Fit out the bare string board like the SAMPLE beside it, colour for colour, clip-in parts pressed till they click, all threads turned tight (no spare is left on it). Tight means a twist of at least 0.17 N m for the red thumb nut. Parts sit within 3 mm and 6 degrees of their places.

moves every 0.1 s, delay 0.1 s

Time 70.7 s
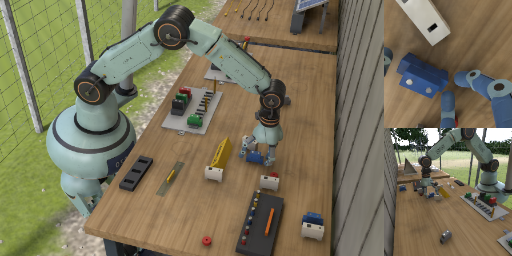C538 R561733509500600500596500471060t500421647i515509647m485509647e489626529

Rt500516500
Rt500516500i495497500m505497500
Rt500512499i495497499m505497499
Rt500505500i499499500m505497500
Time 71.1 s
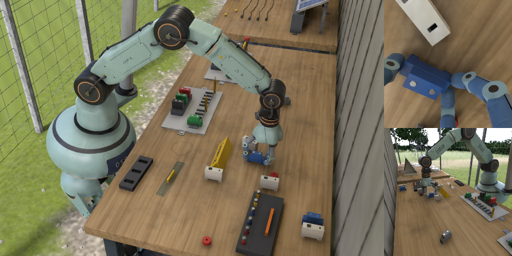C538 R561733509500600500596500471042t500438647i511507647m489506647e489626529

Rt500513500i490493494m510494494
Rt500521499i480487486m519488486
Rt500530497i473483478m525484478
Ri478484481m521484482
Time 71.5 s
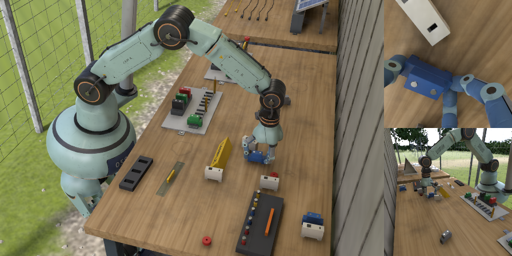C538 R561733509500600500596500471035t500440646i506506645m495506645e489626529

Ri479484482m520484483
Ri480484483
Rm519483483
R500498500
R500495500
R500489500
